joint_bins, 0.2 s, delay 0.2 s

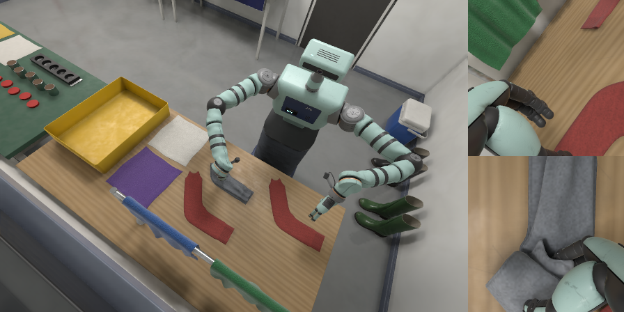R joints 92 48 -84 70 133 -113 41, 535 -229 839, -64 -48 -60, 48 37 -80, 24, tips 12 22 104, 18 58 105, 3 58 105. L joints 86 81 -67 112 92 -68 61, 565 246 952, 0 0 -100, -97 26 0, 40, tips 13 -13 104, 18 -66 106, 3 -66 106. Torso joints 175. Base. Camera 1013 -14 1832, -50 -16 -85, -46 88 10

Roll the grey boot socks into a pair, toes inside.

127 131 134 131 120 137 124 110 127 126 128 128 130 128 128 129 128 128 128 128 128 128 128 128 128 128 128 128 128 128 128 128 128 128 128 128 128 128
